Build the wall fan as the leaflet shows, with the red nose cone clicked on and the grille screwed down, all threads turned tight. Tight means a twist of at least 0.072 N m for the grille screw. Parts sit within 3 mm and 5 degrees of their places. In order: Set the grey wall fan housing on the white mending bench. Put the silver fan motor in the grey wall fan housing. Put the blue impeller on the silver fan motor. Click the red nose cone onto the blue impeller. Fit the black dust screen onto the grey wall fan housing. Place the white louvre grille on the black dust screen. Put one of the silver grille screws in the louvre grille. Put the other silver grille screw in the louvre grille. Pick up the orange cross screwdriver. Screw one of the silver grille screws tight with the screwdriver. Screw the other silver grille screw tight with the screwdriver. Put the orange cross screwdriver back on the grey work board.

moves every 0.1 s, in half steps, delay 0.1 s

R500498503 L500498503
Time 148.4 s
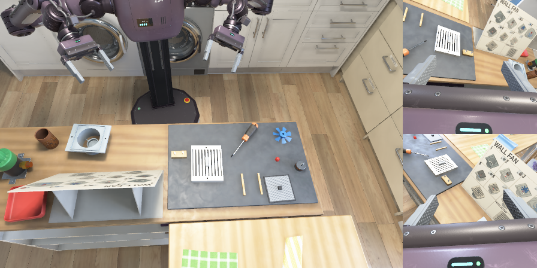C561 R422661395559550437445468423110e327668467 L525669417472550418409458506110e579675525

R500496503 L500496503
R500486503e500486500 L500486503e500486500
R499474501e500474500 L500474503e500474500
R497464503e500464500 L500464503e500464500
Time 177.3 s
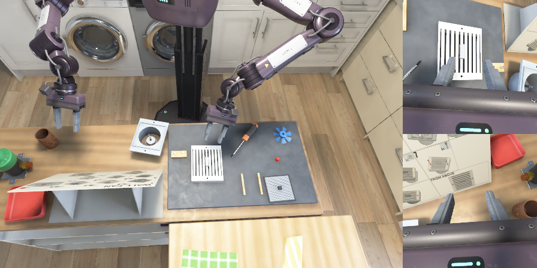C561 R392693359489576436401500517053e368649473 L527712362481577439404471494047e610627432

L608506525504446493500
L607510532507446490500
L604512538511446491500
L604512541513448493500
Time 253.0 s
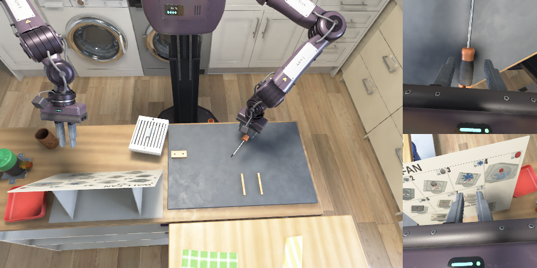C561 R409670333495577436400500508020e364608434 L560731382500600500419500559048e610632427

R501498501 L506544500
L503542500499502501500
L501536501
L500528503
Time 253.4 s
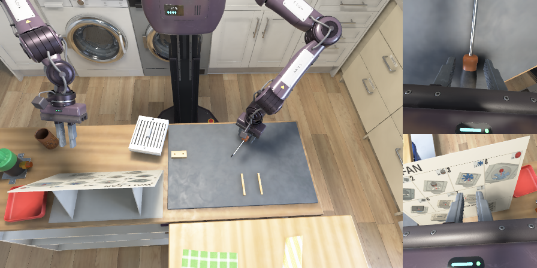C561 R409671332495577436400500508020e364608434 L561741381500600500420500560048e609635427

L500514503
hold
hold
hold
R500498503499500501532 L500498500500500500460
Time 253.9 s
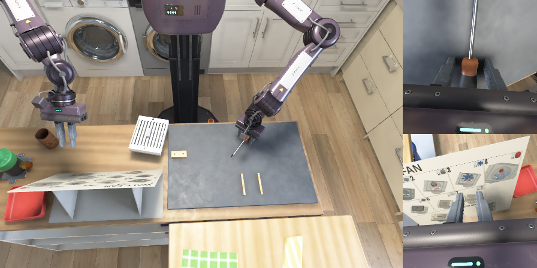C561 R409670333495577436400500508020e364608434 L561743381500600500420500560048e608637426

L500498500500500500460
L500498503500500500460
L500500503500500500460
L500500503500500500471
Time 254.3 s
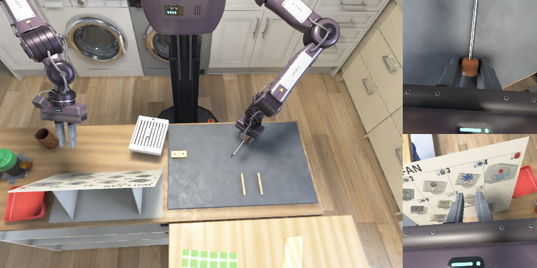C561 R409670333495577436400500508024e364608434 L561743381500600500420500560027e608637426

hold
hold
hold
R503488503 L500488503
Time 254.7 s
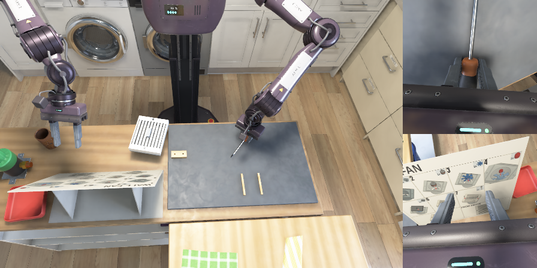C561 R409670333495577436400500508052e364608434 L561743381500600500420500560026e608637426

R506468503500500497500 L501468501
R518452504500496492500 L501442501500498500500
R538446509501492484500 L499418501500496500500
R564454514504488476500e504486493 L496406502501494499500
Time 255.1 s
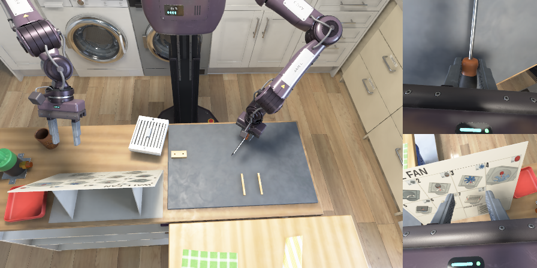C561 R411665333498577436400503506052e364608435 L561736381500600500419500559026e610634427

R590472519508482466500e503488494 L493400502504490498500e502458486
R603488528510480463500e501494496 L486398500507482496500e495440468
R603496540513480463500 L479400499510474495500e483432454
R599498550517480467500 L469414501514464494500e472436446
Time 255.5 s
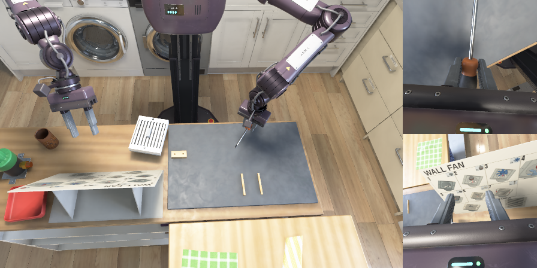C561 R429658337523577441403526495052e364606434 L559715381501600502415500552026e611624425

R595500557520480470500 L459432503517452494500e462442442
R591502564523482472500 L453454503520446494500e454444440
R587504568528482477500 L452472501521446495500e450452445
R585506570531482479500 L450482500518446498500e454456456
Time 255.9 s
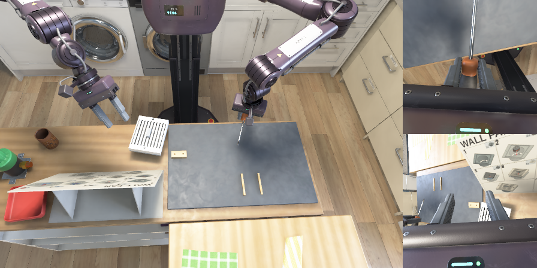C561 R452658351551577461415551488052e365605431 L549699381502599517401500515026e601609411

R585508570531482482500 L450484500518446501500e459458467
R587512568532482486500 L450482500520444502500e464464474
R582516564534482491500 L448482500518444504500e471474481
R569524552530484495500 L446484499517446508500e487492490
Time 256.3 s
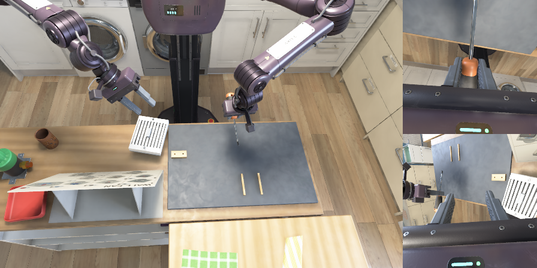C561 R469660363563576484422562491052e368603424 L539696381493596529403500478026e595602406

R551536537521488495500 L446486499516446509500
R530540523514492497500 L448488497517444511500
R513534515 L446488496516444512500
R503520508 L445488494515444514500
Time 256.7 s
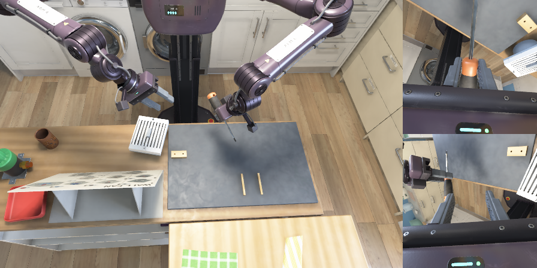C561 R480668372566575504425566495052e374603415 L527693379474590534421500439026e595604406

L443486496513444515500
R499500501 L445488494509446517500
L447488492508446518500
L449492490508446518500
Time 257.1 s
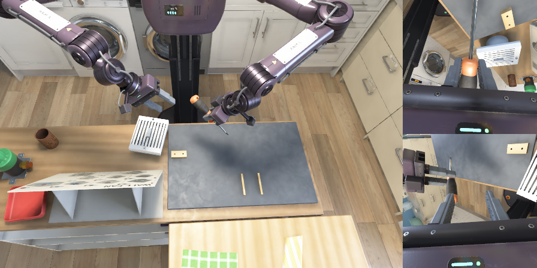C561 R480671372566575505425566495052e374604414 L514691377451583526453500412026e601612410

L450496489505446518500
L453502489500450517500
L462510491500458514500
L473520494500470511500
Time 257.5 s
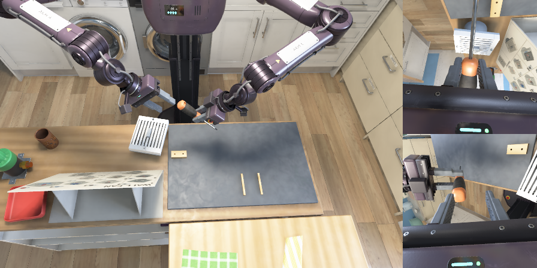C561 R481671372566575505425566495052e374604414 L503691375434575506491500400026e606621417

L484526496499484507500
L494520500
L499510501500498500500
hold
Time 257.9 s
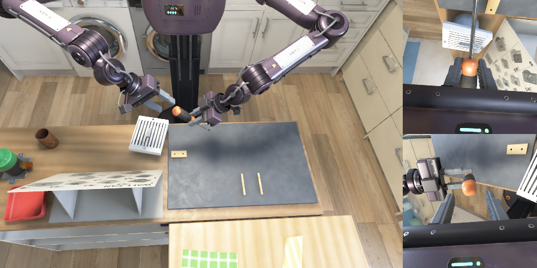C561 R481671372566575505425566495052e374604414 L499696373429571496506500400026e607626420

hold
hold
hold
R513512504
R526528505500502500500
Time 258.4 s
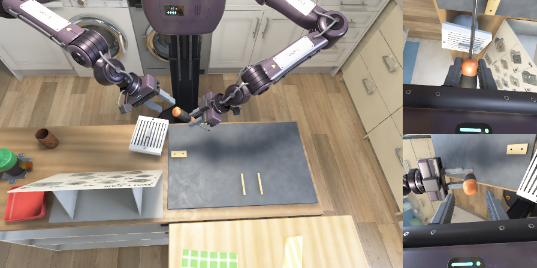C561 R481671372566575504425566495052e375605413 L499696373429571496507501400026e607626419

R534538505
R537542505499502499500
R536540506
R533536506
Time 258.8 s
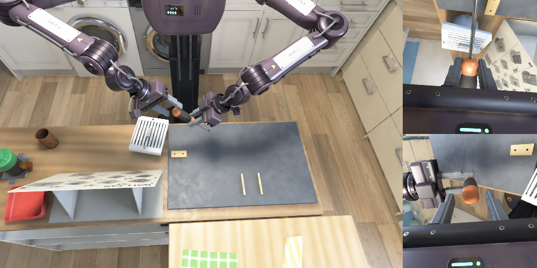C561 R488680373566575504425566495052e380608407 L499696373429571496507501400026e607626419

R531534505
R530532503
R524526504
R518518504
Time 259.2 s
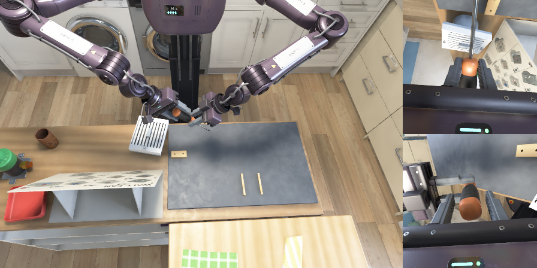C561 R495688373566575504425566495052e385612401 L499696373429571496507501400026e607626419

R510510504 L500498503
hold
hold
hold
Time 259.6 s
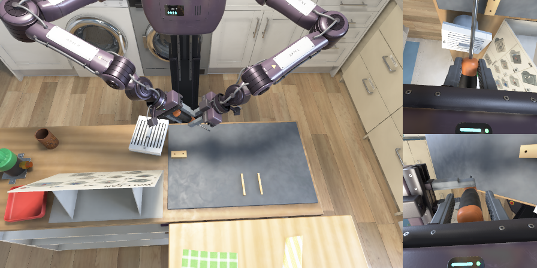C561 R497690373566575503425566495052e386612401 L499696373429571496507501400026e607626420

hold
hold
R499498501
L500498503
R497498503
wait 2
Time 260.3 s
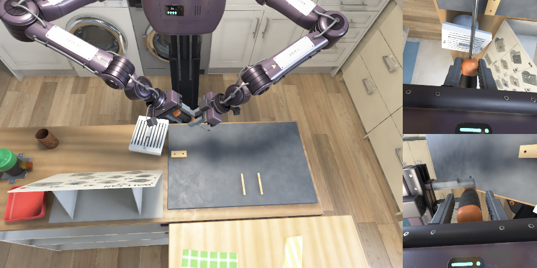C561 R497690373566575503425566495052e385612401 L499696373429571496507501400026e607626420

R500500503500500500460
R500500503500500500460
R500500503500500500460
hold
R499498501500500500460
R499498501500500500471
